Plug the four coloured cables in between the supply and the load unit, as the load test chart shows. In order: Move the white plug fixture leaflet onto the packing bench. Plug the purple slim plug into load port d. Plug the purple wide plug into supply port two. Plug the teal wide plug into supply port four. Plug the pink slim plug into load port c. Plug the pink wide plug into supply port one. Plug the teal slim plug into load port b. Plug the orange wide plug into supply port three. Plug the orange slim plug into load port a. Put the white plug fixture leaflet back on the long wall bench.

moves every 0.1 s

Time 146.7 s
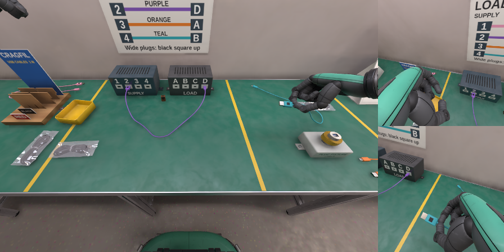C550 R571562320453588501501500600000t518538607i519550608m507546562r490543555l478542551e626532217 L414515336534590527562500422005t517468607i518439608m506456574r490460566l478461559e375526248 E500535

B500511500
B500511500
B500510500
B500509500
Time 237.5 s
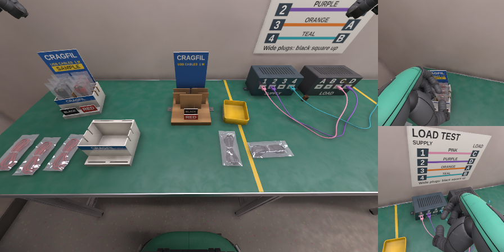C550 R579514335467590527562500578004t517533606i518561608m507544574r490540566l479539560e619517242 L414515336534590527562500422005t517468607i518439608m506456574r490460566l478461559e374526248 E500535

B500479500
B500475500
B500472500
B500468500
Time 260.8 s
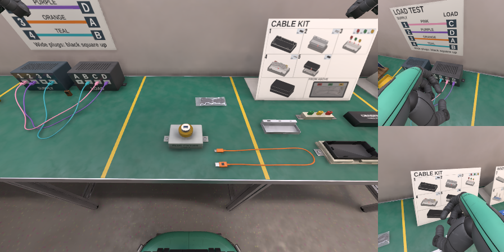C550 R579514335466590527562500578004t517533606i518561608m507544574r490540566l479539560e618517241 L415514336534590527562500422004t517467607i518439607m506457574r490460566l478461559e373526249 E500535

B469537501
B466540501
B464542501
B463543501
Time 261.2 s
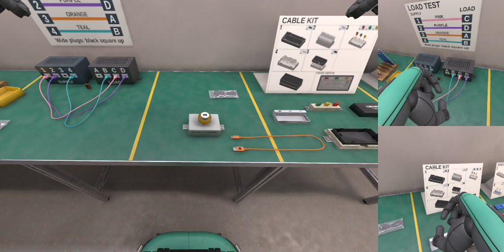C550 R579514335466590527562500578004t517533606i518561608m507544574r490540566l479539560e620517242 L415514336534590527562500422004t517467607i518439607m506457574r490460566l478461559e375526250 E500535

B462545501
B461546501
B460546501
B461546501
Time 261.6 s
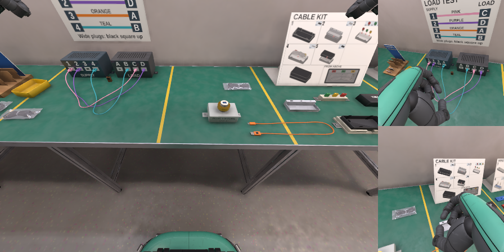C550 R579514335466590527562500578004t517533606i518561608m507544574r490540566l479539560e620517242 L415514336534590527562500422004t517467607i518439607m506457574r490460566l478461559e375526250 E500535

B461545500
B463544500
B464542501
B466540501
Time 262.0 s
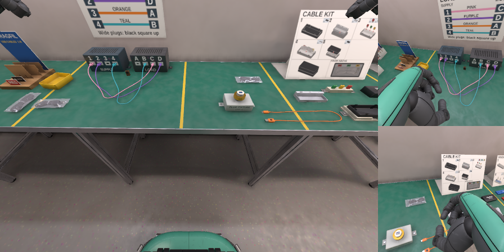C550 R579514335466590527563500578004t517533606i518561608m507544574r490540566l479539560e620517243 L415514336534590527562500422004t517467607i518439607m506457574r490460566l478461559e375526250 E500535

B468537501
B472534501
B475530500
B478526500
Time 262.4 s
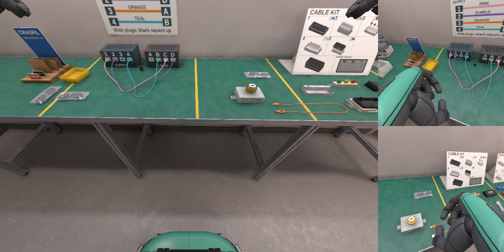C550 R579514335467590527563500578004t517533606i518561608m507544574r490540566l479539560e620517243 L415514336534590527562500422004t517467607i518439607m506457574r490460566l478461559e376527251 E500535

B481521500
B485517501
B489512500
B494507500
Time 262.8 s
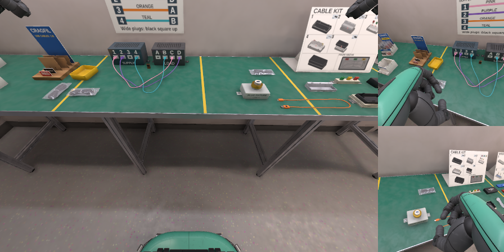C550 R579514335466590527563500578004t517533606i518561608m507544574r490540566l479539560e620517242 L415514336534590527562500422004t517467607i518439607m506457574r490460566l478461559e375527250 E500535

hold
hold
L501500501
hold
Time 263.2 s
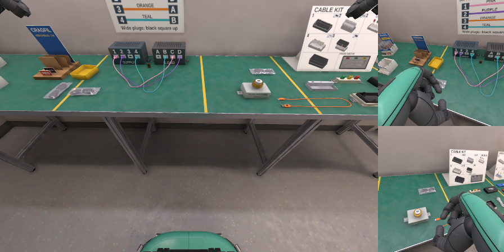C550 R579514335466590527563500578004t517533606i518561608m507544574r490540566l479539560e620517242 L415514336534590527562500422004t517467607i518439607m506457574r490460566l478461559e375526250 E500535

hold
hold
hold
R503505502500498500500t500498500i500501500
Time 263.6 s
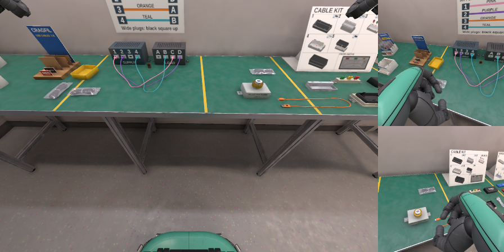C550 R579514335466590527562500578004t517533606i518561608m507544574r490540566l479539560e620517242 L415514336534590527562500422004t517467607i518439607m506457574r490460566l478461559e375526250 E500535

R506512503500497500500t500495500i500504500
R510522505500494501500
R514531508500491501500
R518540511501489501500
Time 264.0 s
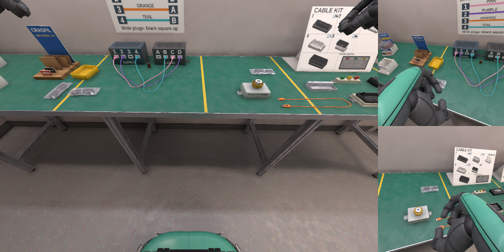C550 R582523337464590524556500583011t517529606i518565608m507544574r490540566l479539560e622521239 L415514336534590527562500422004t517467607i518439607m506457574r490460566l478461559e375526250 E500535

R520546512501488501500
R521548513501487501500
R521548513501487501500
R522548513501487501500
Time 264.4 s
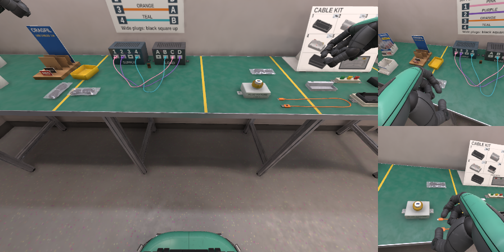C550 R590542343459590517539500592011t517528606i518565608m507544574r490540566l479539560e624526233 L415514336534590527562500422004t517467607i518439607m506457574r490460566l478461559e375526250 E500535

R522548513500487501500
R522548513500487501500
R521548514501486501500
R522548514501486501500
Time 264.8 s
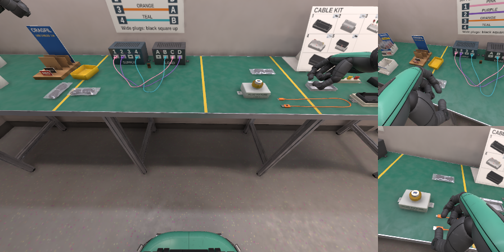C550 R599563348455589509520501598011t517528606i518565608m507544574r490540566l479539560e623529236 L415514336534590527562500422004t517467607i518439607m506457574r490460566l478461559e375526250 E500535

R522547514501487501500e494506521
R520542513501489501500e493506524
R518534511501490500500
R513525508500493500500
